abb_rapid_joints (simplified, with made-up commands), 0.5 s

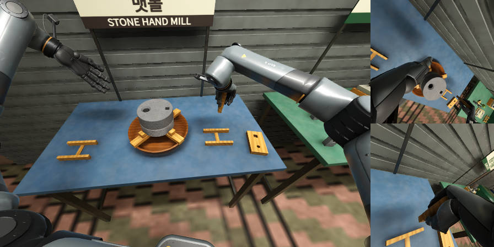R joints 83 41 -66 75 -131 90 -99, 674 -84 989, 4 -4 -100, 84 -54 6, 16, tips 17 31 123, 25 65 124, 6 62 125, -14 59 121. L joints 43 74 -5 77 112 -99 104, 598 389 1154, 13 -97 -20, -26 -23 94, 26, tips 58 -103 74, 33 -139 102, 6 -153 101, -22 -144 97. Torso joints 619. Base. Camera 131 12 1376, 70 10 -71, 14 -99 0
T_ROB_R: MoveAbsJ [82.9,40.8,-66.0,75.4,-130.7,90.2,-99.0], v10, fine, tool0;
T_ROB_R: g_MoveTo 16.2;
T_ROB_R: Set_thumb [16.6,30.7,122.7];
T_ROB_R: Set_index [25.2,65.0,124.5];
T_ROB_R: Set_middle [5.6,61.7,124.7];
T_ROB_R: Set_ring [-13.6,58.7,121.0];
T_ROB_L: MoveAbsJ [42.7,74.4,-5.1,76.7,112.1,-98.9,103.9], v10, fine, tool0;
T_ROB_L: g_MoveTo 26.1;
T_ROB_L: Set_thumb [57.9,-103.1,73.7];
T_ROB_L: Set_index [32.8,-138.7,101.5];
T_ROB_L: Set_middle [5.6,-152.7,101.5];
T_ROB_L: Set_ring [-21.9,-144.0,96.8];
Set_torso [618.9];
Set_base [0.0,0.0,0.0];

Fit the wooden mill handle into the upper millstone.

T_ROB_R: MoveAbsJ [91.2,24.6,-64.4,64.8,-131.6,95.9,-98.7], v300, fine, tool0;
T_ROB_R: g_MoveTo 1.4;
T_ROB_R: Set_thumb [21.5,63.4,108.4];
T_ROB_R: Set_index [23.2,44.4,117.0];
T_ROB_R: Set_middle [5.6,50.3,120.0];
T_ROB_R: Set_ring [-13.8,58.6,121.0];
T_ROB_L: MoveAbsJ [42.7,74.4,-5.1,76.6,112.1,-98.9,103.8], v10, fine, tool0;
T_ROB_L: g_MoveTo 26.7;
T_ROB_L: Set_thumb [58.0,-103.1,73.7];
T_ROB_L: Set_index [33.7,-142.3,96.0];
T_ROB_L: Set_middle [5.6,-152.7,101.4];
T_ROB_L: Set_ring [-21.7,-144.0,96.7];
